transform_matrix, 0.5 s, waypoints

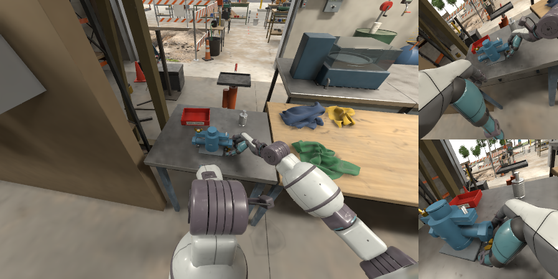R 705 -231 21, 26 72 -64, 94 -33 1, 38, tips 21 18 153, 22 98 154, 9 54 93. L 410 -69 155, 0 0 -100, -100 0 0, 119, tips 21 13 152, 30 -130 154, 6 -130 154. Base. Head -12 45. Camera 205 -17 623, 69 -15 -71, -21 -98 0
right matrix: 0.211 0.943 0.258 0.705 0.609 -0.333 0.720 -0.231 0.765 0.005 -0.644 0.021; gripper: 0.038; thumb: 0.021 0.018 0.153; index: 0.022 0.098 0.154; middle: 0.009 0.054 0.093
left matrix: 0.000 -1.000 0.000 0.410 -1.000 0.000 0.000 -0.069 0.000 0.000 -1.000 0.155; gripper: 0.119; thumb: 0.021 0.013 0.152; index: 0.030 -0.130 0.154; middle: 0.006 -0.130 0.154
base: 0.000 0.000 0.000
head: -0.210 0.790

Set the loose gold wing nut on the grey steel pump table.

right matrix: 0.211 0.943 0.258 0.705 0.609 -0.334 0.720 -0.230 0.765 0.005 -0.644 0.018; thumb: 0.022 0.018 0.154; middle: 0.009 0.055 0.093
head: -0.212 0.790
